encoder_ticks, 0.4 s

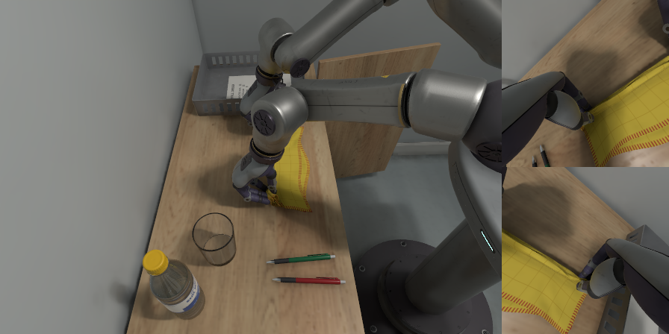R joints -7 48 80 -32 44 27, 617 -222 22, -37 1 -93, 93 -3 -37, 0, tips 16 38 137, 23 53 138, 5 54 137, -12 52 134. L joints -27 63 63 -30 54 40, 618 -13 24, -38 1 -92, -92 3 38, 0, tips 17 -40 138, 23 -56 138, 6 -56 138, -12 -53 134. Camera 599 383 603, 8 -63 -78, -100 -4 -7
1971,2590,2953,1679,2546,2360,0,16,38,137,23,53,138,5,54,137,-12,52,134,1739,2760,2760,1707,2662,2508,0,17,-40,138,23,-56,138,6,-56,138,-12,-53,134

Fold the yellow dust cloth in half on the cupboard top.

1970,2592,2940,1676,2547,2359,65,17,8,137,27,93,139,5,88,138,-16,95,134,1741,2763,2744,1703,2665,2503,65,17,-8,137,26,-91,139,5,-91,139,-16,-97,134
